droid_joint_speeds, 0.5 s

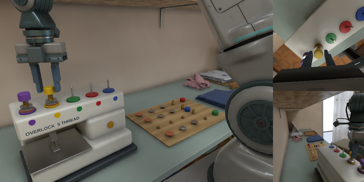R joints -9 26 30 95 -14 62 -107, 495 268 259, -1 0 -100, -50 -87 0, 36. Torso joints 536. Base. Camera -44 329 418, 79 -51 -34, -55 -83 -2

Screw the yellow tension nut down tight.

[-0.04, -0.01, -0.05, 0.00, 0.02, 0.00, 0.19, 0.83, 0.000, 0.000, 0.000, 0.000]
